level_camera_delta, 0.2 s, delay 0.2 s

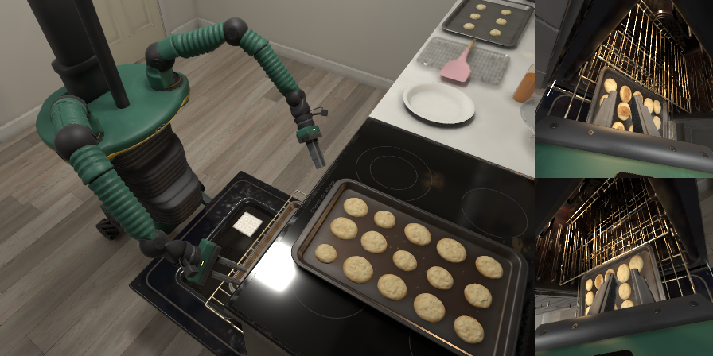R -90 937 450, 77 63 -2, -43 49 -76, 27. L 188 940 888, 35 63 -69, -49 -51 -71, 27. Base. Camera 1330, -1 75 66, 100 1 0

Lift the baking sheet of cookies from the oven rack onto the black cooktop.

R518497493503503503500 L515494494503496502500 B500500500
